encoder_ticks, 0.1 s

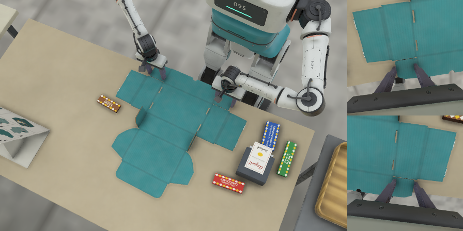R joints 83 63 -110 118 76 -66 54, 366 -269 794, 0 5 -100, 7 -100 -5, 62. L joints 80 27 -108 117 71 -72 98, 329 68 794, 0 -4 -100, 7 -100 4, 62. Torso joints 369. Base. Camera 912 286 2275, -26 -24 -94, -52 85 -7
2989,2764,799,3388,2911,1293,2662,62,2959,2360,820,3381,2856,1228,3160,62,369,0,0,2048

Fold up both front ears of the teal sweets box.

3001,2771,812,3403,2934,1285,2656,60,2969,2367,837,3395,2869,1230,3159,60,369,0,0,2048
